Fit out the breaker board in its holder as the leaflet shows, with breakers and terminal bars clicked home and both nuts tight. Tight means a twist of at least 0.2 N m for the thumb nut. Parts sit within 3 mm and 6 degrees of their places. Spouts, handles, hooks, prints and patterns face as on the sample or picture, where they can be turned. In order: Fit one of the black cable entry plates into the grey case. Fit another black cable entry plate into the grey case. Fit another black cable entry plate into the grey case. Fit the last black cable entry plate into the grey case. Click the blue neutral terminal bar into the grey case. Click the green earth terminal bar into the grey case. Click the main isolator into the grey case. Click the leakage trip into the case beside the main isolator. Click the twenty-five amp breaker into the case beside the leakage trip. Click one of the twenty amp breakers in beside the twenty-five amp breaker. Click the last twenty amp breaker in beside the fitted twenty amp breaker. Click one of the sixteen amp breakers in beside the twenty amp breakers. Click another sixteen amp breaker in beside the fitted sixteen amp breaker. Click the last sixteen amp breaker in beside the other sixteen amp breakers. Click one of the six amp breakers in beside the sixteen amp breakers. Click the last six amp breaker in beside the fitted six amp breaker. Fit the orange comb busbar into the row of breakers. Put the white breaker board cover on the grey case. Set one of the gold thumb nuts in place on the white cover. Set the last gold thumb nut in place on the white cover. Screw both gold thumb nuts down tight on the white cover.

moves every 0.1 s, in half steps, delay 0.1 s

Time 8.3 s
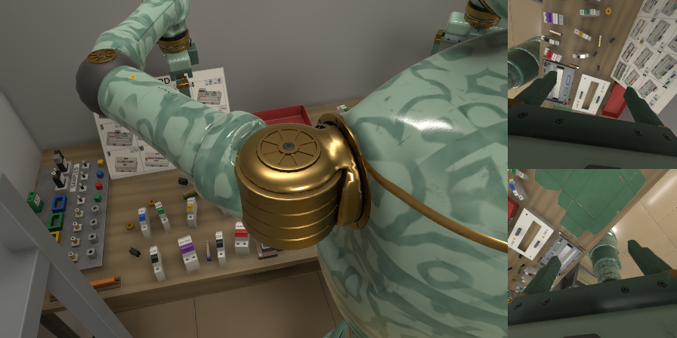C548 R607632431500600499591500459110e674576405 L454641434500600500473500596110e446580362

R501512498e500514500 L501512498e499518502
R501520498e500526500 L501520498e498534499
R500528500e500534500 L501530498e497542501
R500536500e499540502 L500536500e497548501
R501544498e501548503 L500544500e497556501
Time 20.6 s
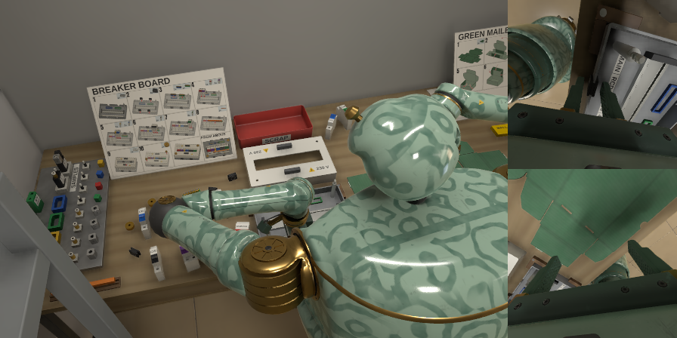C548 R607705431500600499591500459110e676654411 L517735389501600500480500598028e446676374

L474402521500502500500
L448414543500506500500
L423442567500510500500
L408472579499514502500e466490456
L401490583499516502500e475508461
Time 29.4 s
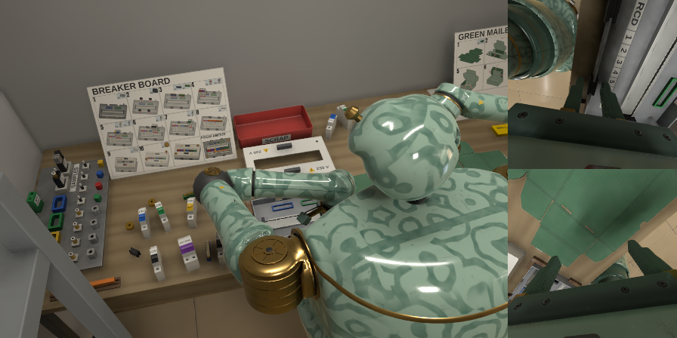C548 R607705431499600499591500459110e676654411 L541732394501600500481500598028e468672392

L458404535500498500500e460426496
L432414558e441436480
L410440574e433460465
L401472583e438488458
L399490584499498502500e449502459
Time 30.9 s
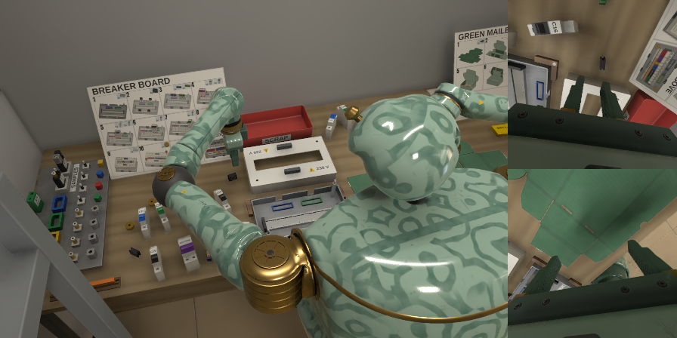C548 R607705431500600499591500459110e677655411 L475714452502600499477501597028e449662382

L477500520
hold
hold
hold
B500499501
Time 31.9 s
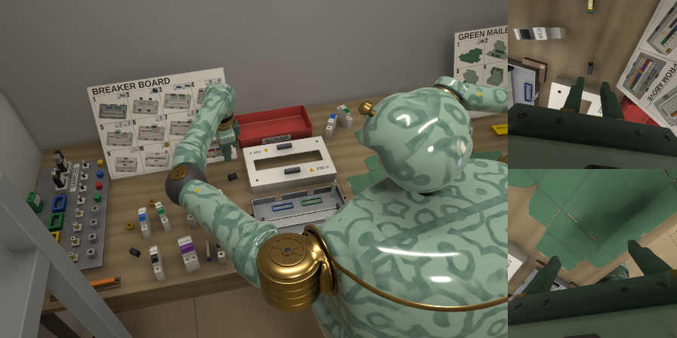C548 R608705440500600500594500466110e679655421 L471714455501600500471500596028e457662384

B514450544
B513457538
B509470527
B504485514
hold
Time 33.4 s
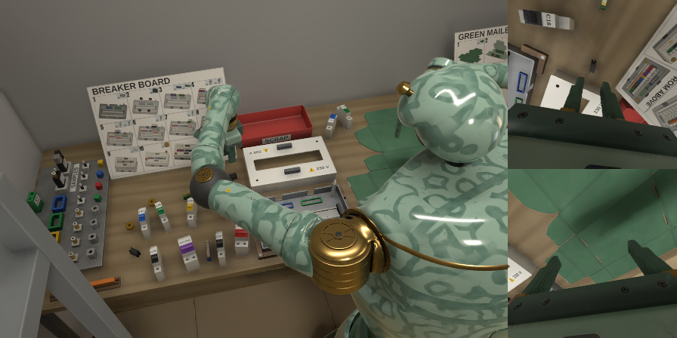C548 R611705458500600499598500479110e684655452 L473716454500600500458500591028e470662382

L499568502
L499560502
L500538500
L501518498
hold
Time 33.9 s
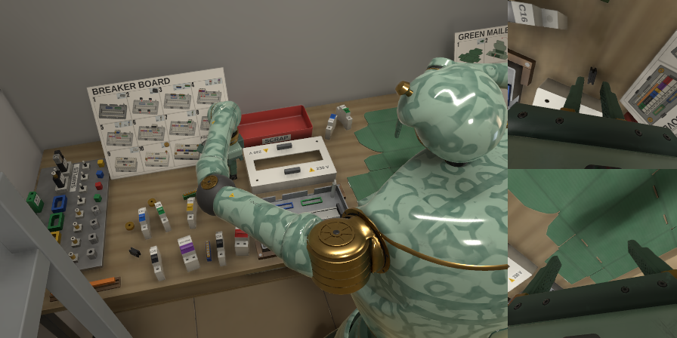C548 R611705458500600499598500479110e684655452 L473729455501600500458500591028e472670382

hold
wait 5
L501506498
L501514498
L500526500
L500534500501502498500
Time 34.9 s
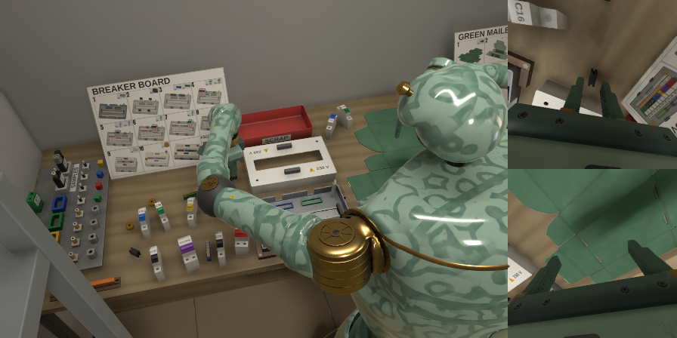C548 R611705458500600499598500479110e684655452 L473731455501600500458500591028e472671382

L501532498
L501524498
L502512501
hold
hold
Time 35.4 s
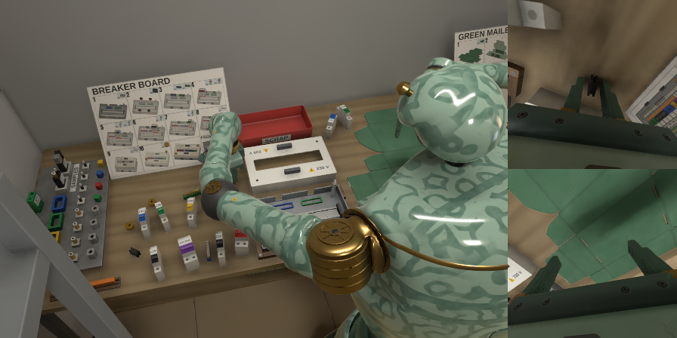C548 R611705458500600499598500479110e684655452 L473738455502600500459500591028e474674382

hold
L499500497499500502472
hold
hold
hold
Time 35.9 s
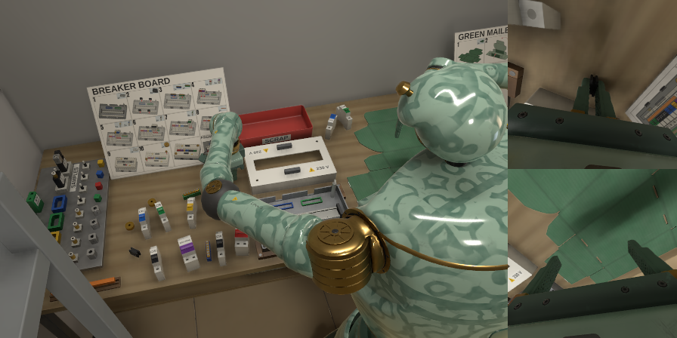C548 R611705458500600499598500479110e684655452 L473738455501600500459500591011e474674383

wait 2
L504480497
L510460494
L531438482501504498500
L556428463501508498500
L577444447500514500500
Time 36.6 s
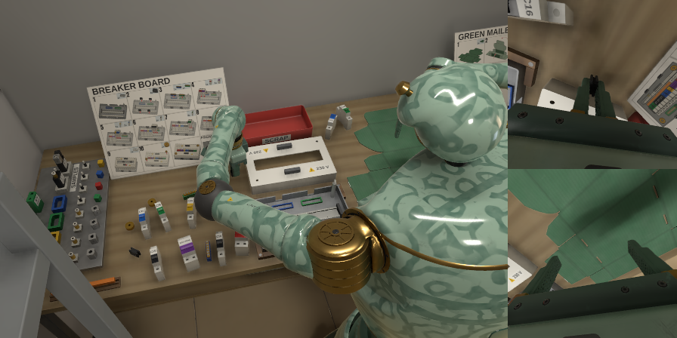C548 R611705458500600499598500479110e684655452 L477729452501600501461499592011e471671380

L593468437497518501500
L600490433496522498500
L599498435498522499500
L590506439498516499500
L571512450498512499500
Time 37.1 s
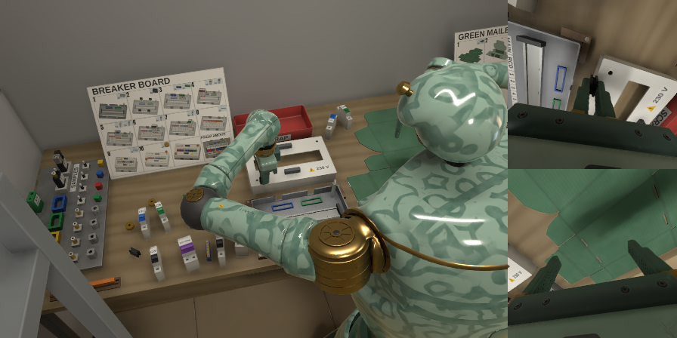C548 R611705458500600499598500479110e684655452 L503723434499600501477499597011e464669372

L544524470
L520530487
L507522495
hold
hold
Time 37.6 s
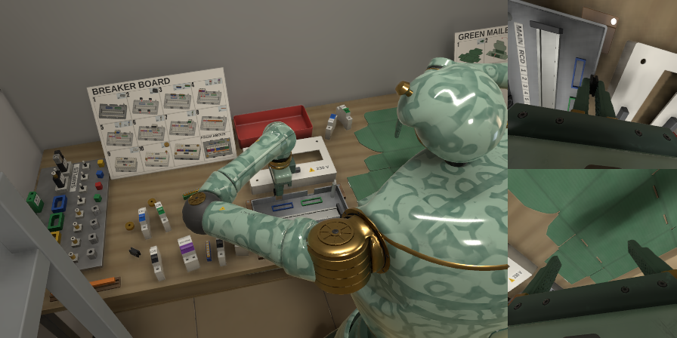C548 R611705458500600499598500479110e684655452 L509728430500600500480500598011e465672372

hold
L499508502500502500500
L499518502
L502522501
L503524499
L499528497
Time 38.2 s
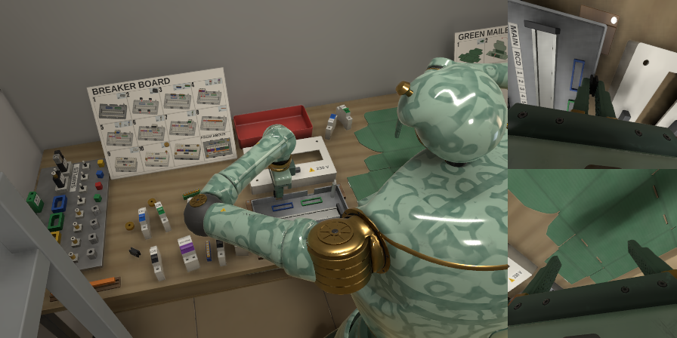C548 R611705458500600499598500479110e684655452 L509731431500600500481500598011e466674372

L498528499
L498524499
L500520500
L500516500
L498516499
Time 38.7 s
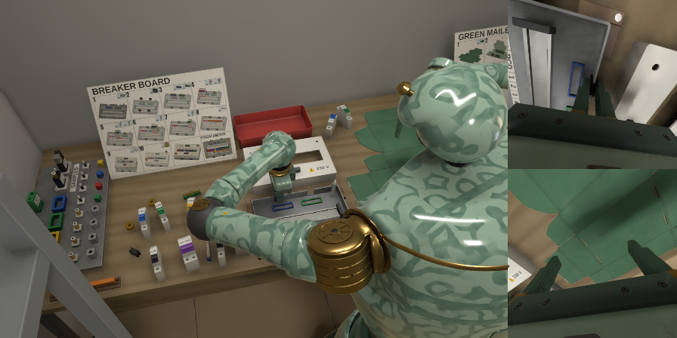C548 R611705458500600499598500479110e684655452 L509736431501600500481500598011e467677371

hold
hold
L498508499
L498502499
L500500500
hold
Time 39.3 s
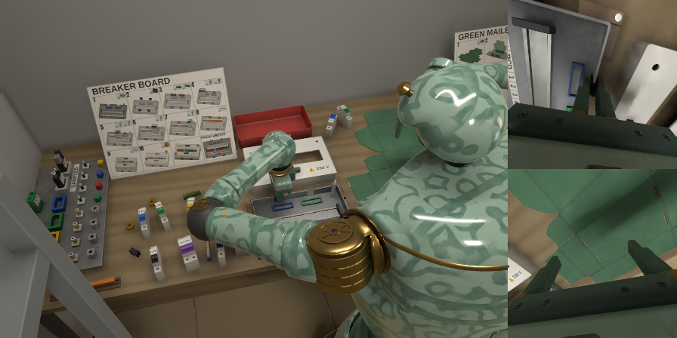C548 R611705458500600499598500479110e684655452 L509736431501600500481500598011e467677371

hold
hold
L500500500500500500517
hold
hold
hold
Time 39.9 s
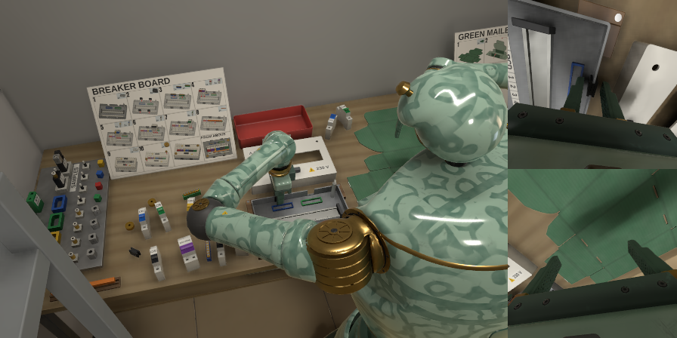C548 R611705458500600499598500479110e684655452 L509736431501600500481500598028e467677371

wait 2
L495476496
L484450492500502500500
L452420479500504500500
L419406465500508500500
L394424453500512500500
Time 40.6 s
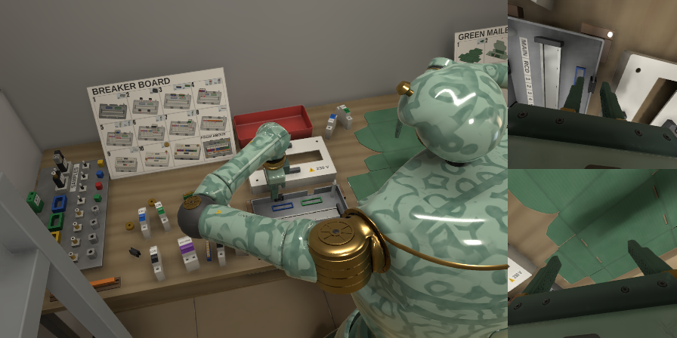C548 R611705458500600499598500479110e684655452 L502724428500600500483500599028e463671369

L381456448500516500500
L375482446498522499500
L375494446498526499500
L375500446499530502500
L375500446499532502500
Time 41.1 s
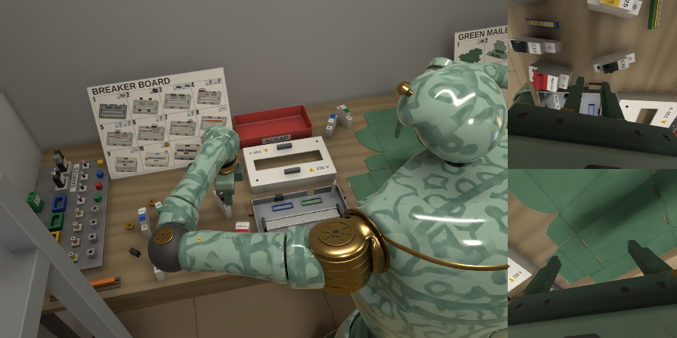C548 R611705458500600499598500479110e684655452 L471716415501600501502499600028e453663346

L375500446499532502500
L375500446500532500500
L378500445500530500500
L377498446501528503500
L375498446501524503500
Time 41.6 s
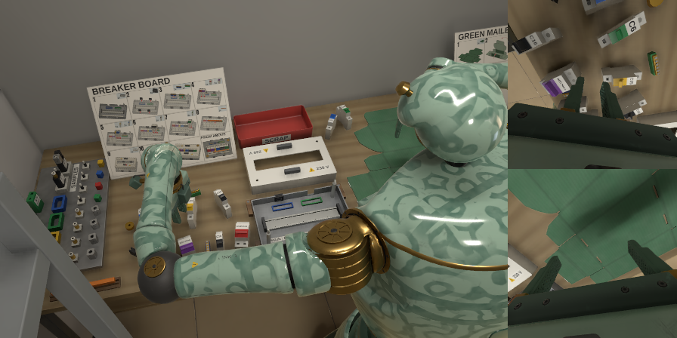C548 R611705458500600499598500479110e684655452 L434716400501600501532499595028e452662329

L379506447499520502500
L388532452499516502500
L404556460499512502500
L439564475
L472556489
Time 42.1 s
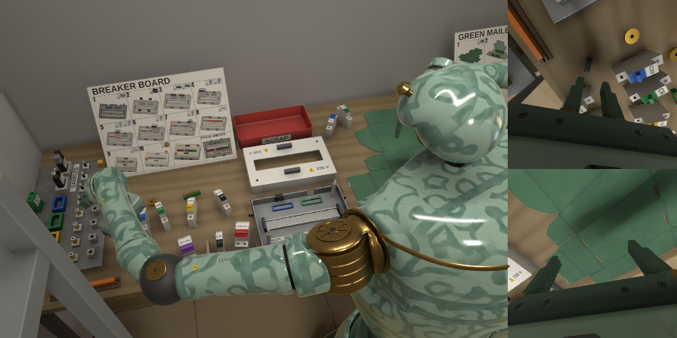C548 R611705458500600499598500479110e684655452 L409724389502600500544499590028e452665331

L493534496
hold
hold
hold
hold
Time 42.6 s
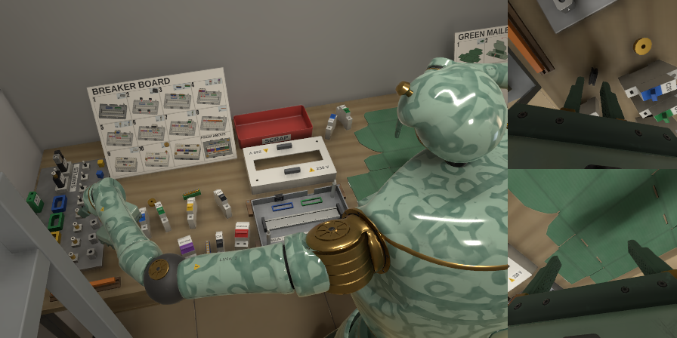C548 R611705458500600499598500479110e684655452 L407730388501600500544499590028e453668332

L500500500
L500504500
L501510503
L501522503
L502532501
L501534498
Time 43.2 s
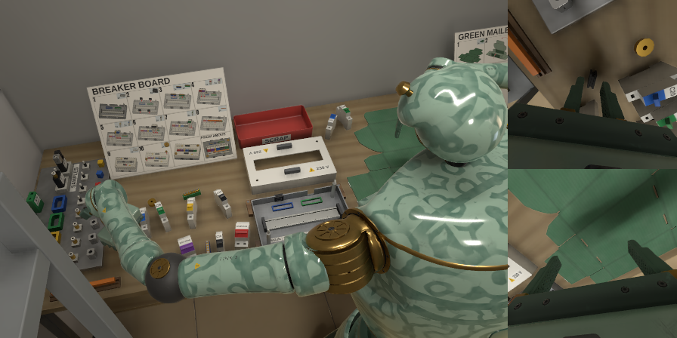C548 R611705458500600499598500479110e684655452 L407733388501600500544499590028e453669333

L501526498
L500518500
hold
hold
hold
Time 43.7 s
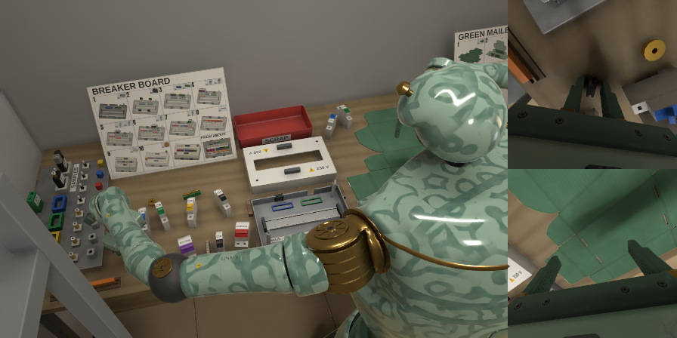C548 R611705458500600499598500479110e684655452 L407739388501600500544499590028e454671334

L501498498500500500472
hold
hold
hold
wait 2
L504478500
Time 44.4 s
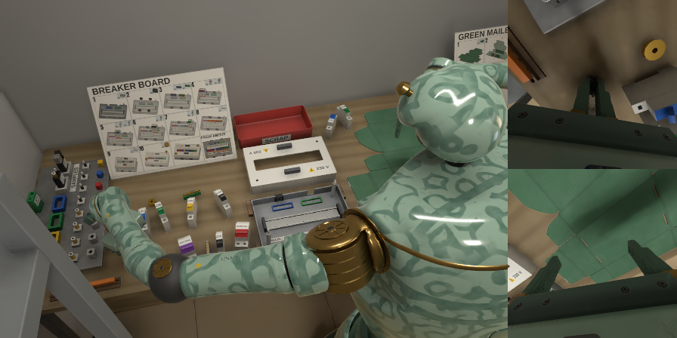C548 R611705458500600499598500479110e684655452 L407738388501600500544499590011e454671334

L515454505
L545426518502498501500
L579418530501494498500
L605438540501490498500e495470478
L618470545499488497500
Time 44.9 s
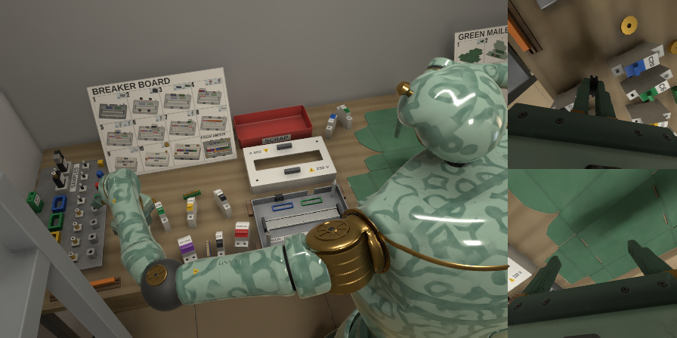C548 R611705458500600499598500479110e684655452 L419723393500600501541499591011e453666329

L625490546499486497500
L626498546499484497500
L627500549501480498500
L627500549501476498500
L624500547499474497500
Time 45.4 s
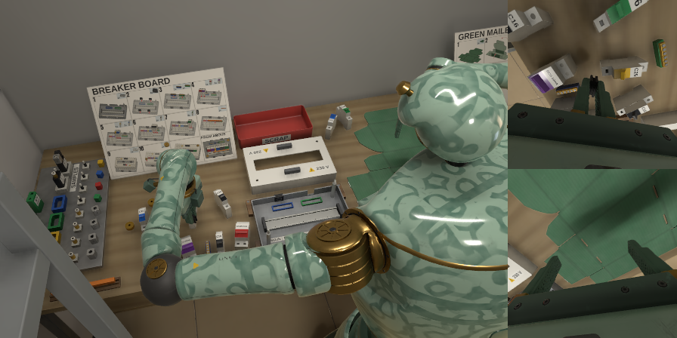C548 R611705458500600499598500479110e684654452 L451721405500600501527499596011e453665330

L626500548498474499500
L624500547500474500500
L626500548501474498500
L625500546501474498500
L626500546501476498500
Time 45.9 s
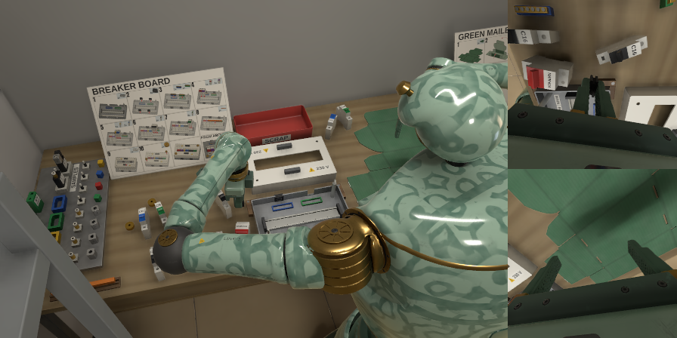C548 R611705458500600499598500479110e684654452 L484721417500600500504500600011e455668347

L622498546500478500500
L624498547500480500500
L622498546501484498500
L622500546501486498500
L611506541501490498500
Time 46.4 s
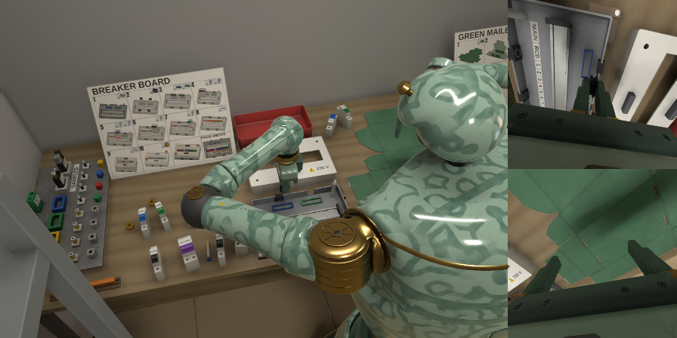C548 R611705458500600499598500479110e684654452 L516721429500600500486500599011e465668373

L594516535501492498500
L558530522
L527538509
L506526501
L500510500502500501500
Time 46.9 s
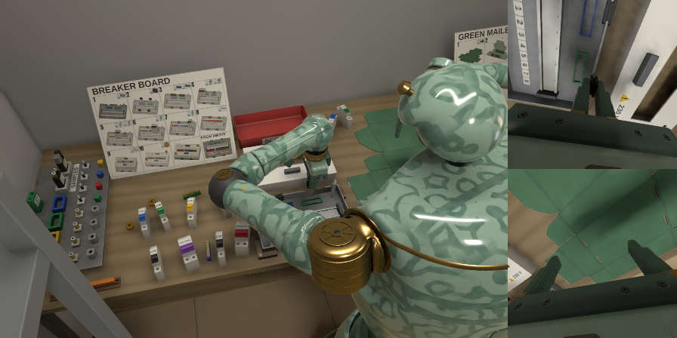C548 R611705458500600499598500479110e684654452 L534728435501600500481500598011e478672387

hold
hold
L500508500
L500516500
L501522498
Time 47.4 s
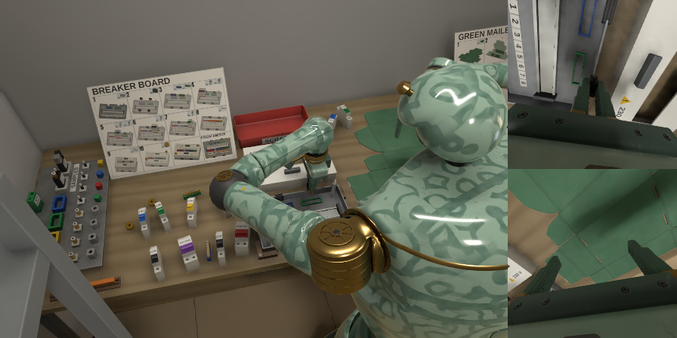C548 R611705458500600499598500479110e684654452 L534730435500600500481500598011e478672387

L499524497
L499530497
L500528500
L500524500
L500518500
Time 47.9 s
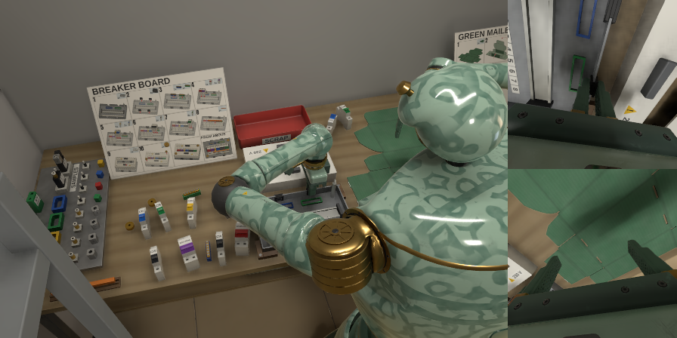C548 R611705458500600499598500479110e684654452 L533736435500600500481500598011e479677386

L500514500
L500516500
hold
hold
L500508500
L500502500
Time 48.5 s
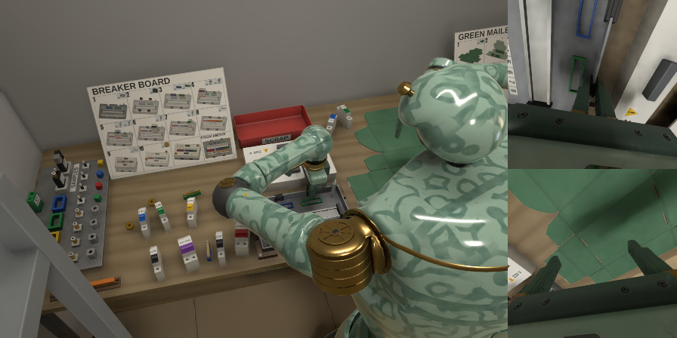C548 R611705458500600499598500479110e684654452 L533736435500600501481500598011e479677386

L500500500
hold
hold
L500500500500500500517
hold
hold
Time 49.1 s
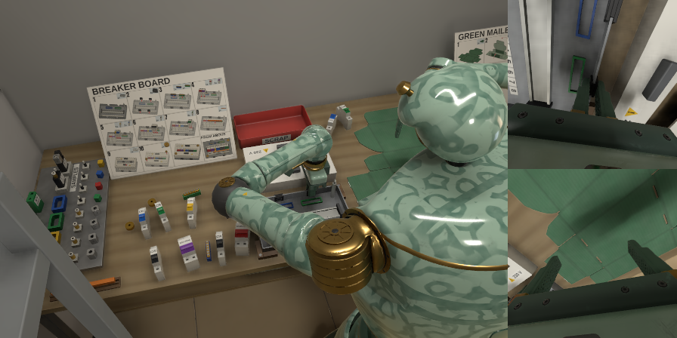C548 R611705458500600499598500479110e684654452 L533736435500600500481500598022e479677386

hold
L501498498
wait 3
L495474496
L483446489
L452416470
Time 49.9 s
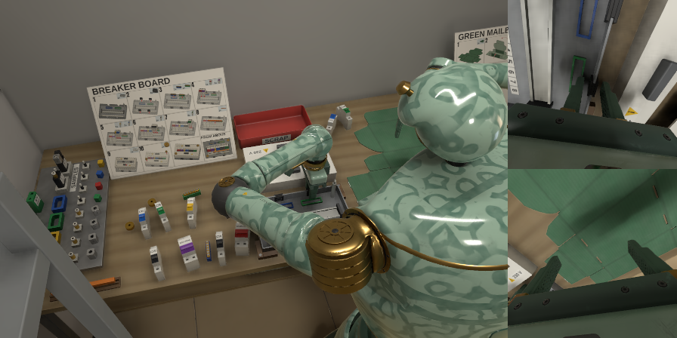C548 R611705458500600499598500479110e684654452 L533734435500600500481500598028e479676386

L421404448
L397426432e421454412
L386460424
L380486421498502499500
L380496421
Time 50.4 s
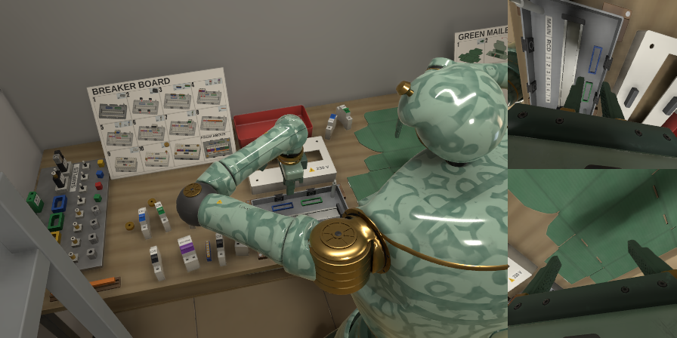C548 R611705458500600499598500479110e684654452 L512716422500600501481499598028e461664369

L380500419497502501500
L381500420497502501500
L379500420
L379500420
L388500425499502502500
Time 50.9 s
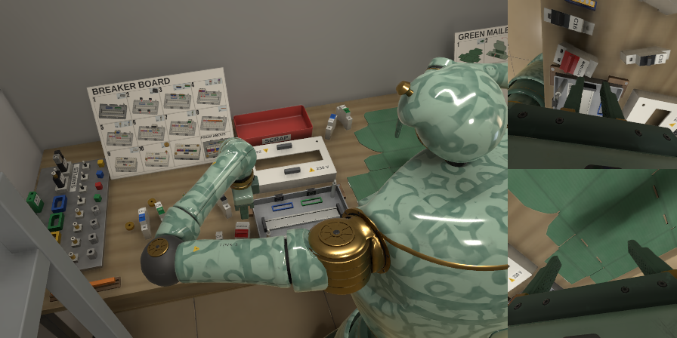C548 R611705458499600499598500479110e684654452 L481716402501600501483500599028e452661335

L397504432
L429526454
L461550474
L485562490
L497556496
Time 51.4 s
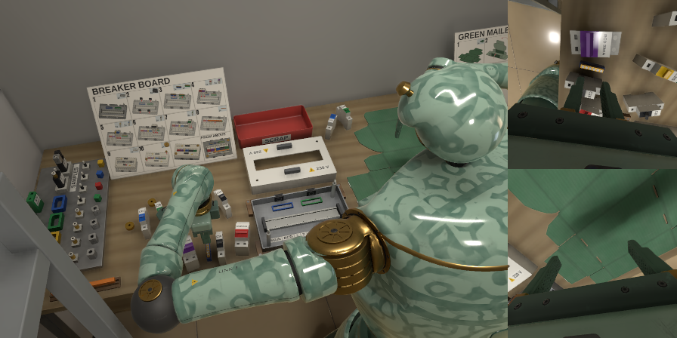C548 R611705458500600499598500479110e684654452 L459721388501600500484500599028e453658316

L503536499
hold
L500500500
hold
L500498500500500500540
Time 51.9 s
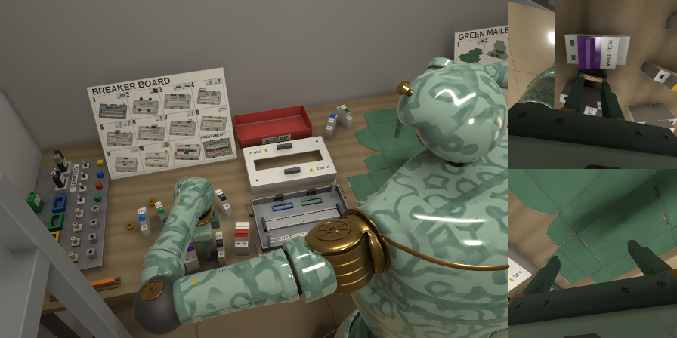C548 R611705458500600499598500479110e684654452 L458729388500600500484500599028e453661316

L500500500500500500540
L500504500500500500540
L501510498
L501516498
L502526501
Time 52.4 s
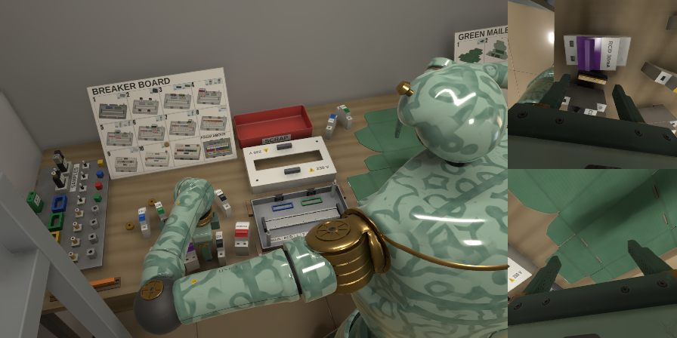C548 R611705458500600499598500479110e684654452 L458731388500600500484500599070e454661316

L502532501
L500530500
L500522500
L500512500
hold
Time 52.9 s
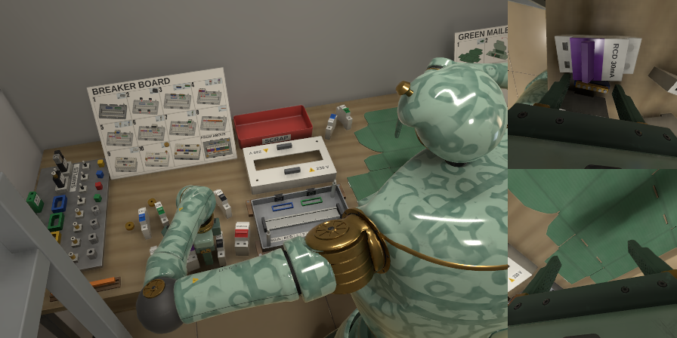C548 R611705458500600499598500479110e684654452 L458738388501600500484500599070e454663318

hold
L501498498
L501498498500500500474
hold
hold
hold
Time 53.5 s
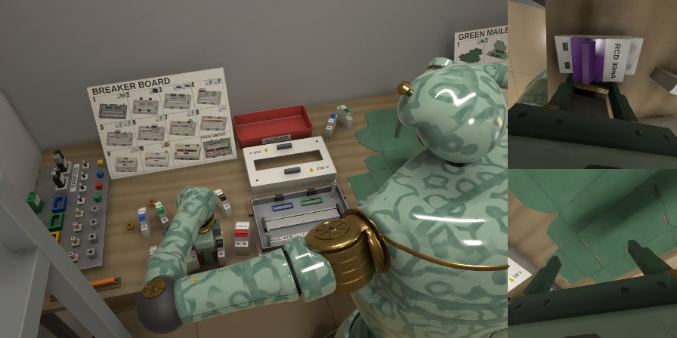C548 R611705458500600499598500479110e684654452 L458738388501600500484500599055e454664318

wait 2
L500476500
L500446500
L500410500
L505394503500504500500
L522408515500518500500
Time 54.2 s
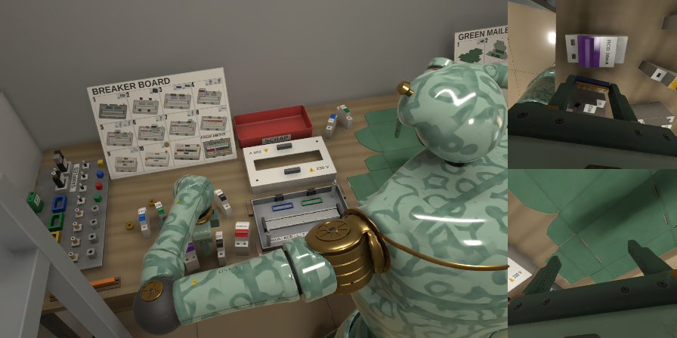C548 R611705458500600499598500479110e684654452 L458725388500600501484499599055e454660316

L545440531498538499500
L576472553498564499500
L601490572500584500500
L615498579500594500500
L619500580501596498500
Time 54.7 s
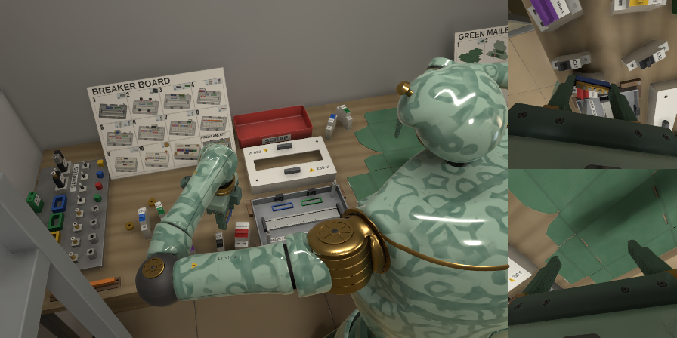C548 R611705458500600499598500479110e684654452 L476714400500600500535500594055e452661328

L617504580501596498500
L613516578501594498500
L605548572501588498500
L593580561501576498500
L560584541503550499500
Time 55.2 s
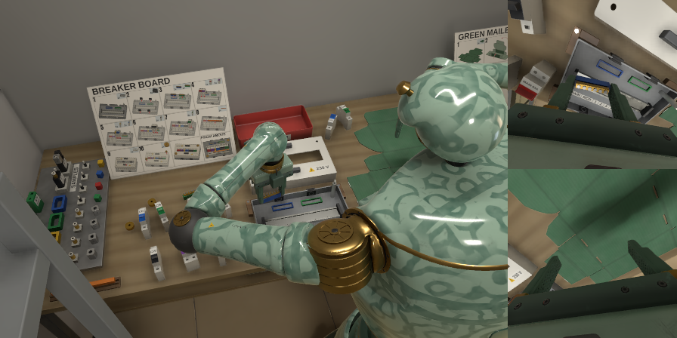C548 R611705458500600499598500479110e684654452 L508723421501600499595499530055e463676365

L529566519502524501500
L507538504502508501500
hold
hold
hold
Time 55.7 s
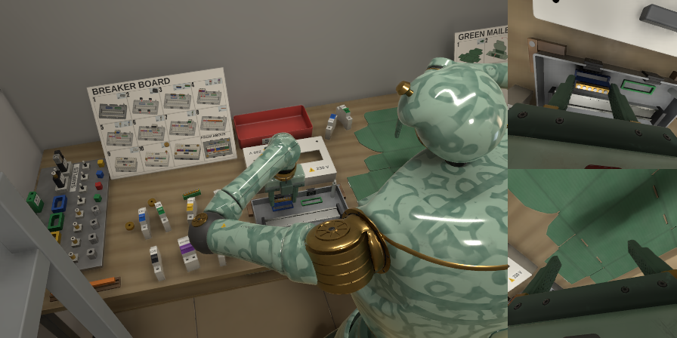C548 R611705458500600499598500479110e684654452 L511732424501600500598499519055e467683367

L500508500500498500500
L500516500
L500520500501498498500
L500520500
L500518500
L500518500
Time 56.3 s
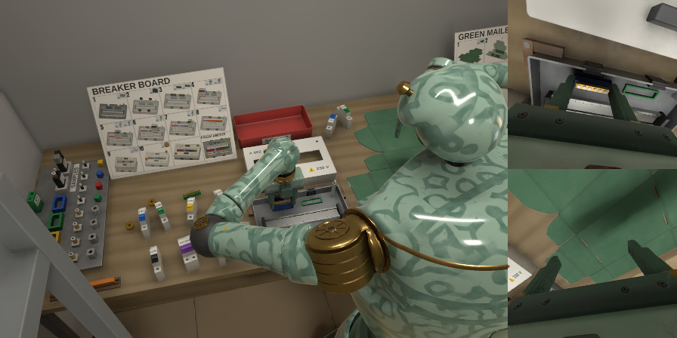C548 R611705458500600499598500479110e684654452 L511736424501600500598499520055e468685366

L500518500
L500520500
hold
L500518500
L500508500
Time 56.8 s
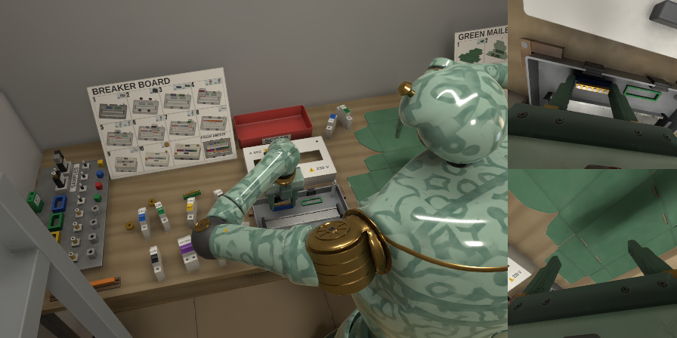C548 R611705458500600499598500479110e684654452 L511737424501600501598499520055e468686365

L500496500
L500494500
L500492500
hold
hold
L500494500500500500515
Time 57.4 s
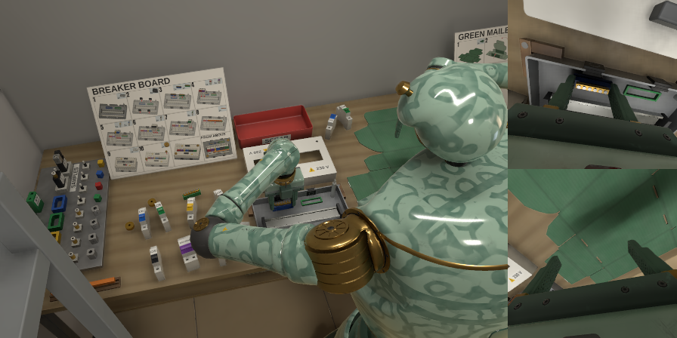C548 R611705458500600499598500479110e684654452 L511737424501600501598499520055e468686365

hold
hold
hold
hold
hold
L496476500
